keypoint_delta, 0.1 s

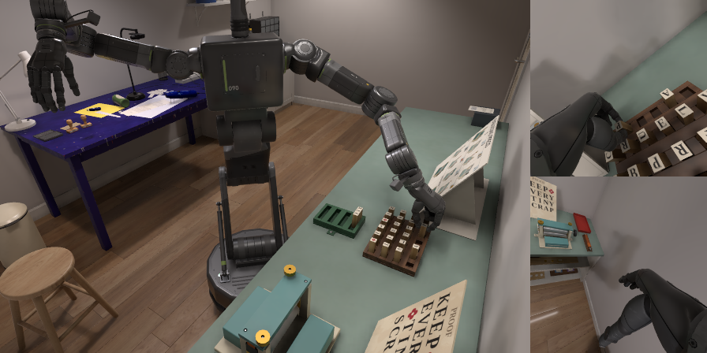R -499 242 798, 0 100 0, 13 0 -99, 96, tips 15 -12 123, 21 106 124, 4 106 125, -13 107 122, -28 104 102. L 461 665 774, 1 100 0, -82 0 57, 3, tips 15 -34 124, 15 -61 125, 6 -43 73, -10 -40 64, -21 -39 58. Base. Camera 722, -2 52 85, 100 3 0

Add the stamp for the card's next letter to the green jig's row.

R500500500 L501499500503499497496499502t501489496i502510496m500500497r500500497l501499497 B500500500
